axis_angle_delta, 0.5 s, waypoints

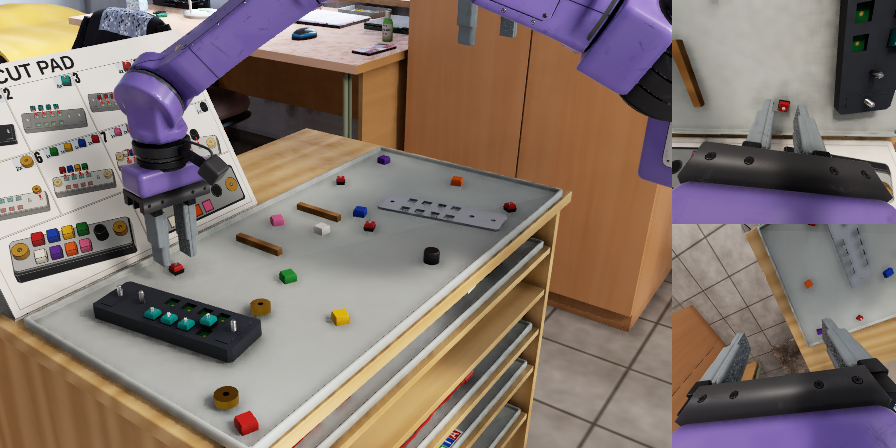R 501 -1 248, 0 0 -100, 0 100 0, 94. L 511 585 41, 0 0 -100, -7 100 0, 28. Base. Camera -256 939 469, 70 -57 -43, -63 -77 -1

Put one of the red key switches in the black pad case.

right position: 0.0 0.0 0.0
left position: 0.2 0.0 -1.5; rotation: 0.34 -0.82 0.46 0.1
base: 0.0 0.0 0.0
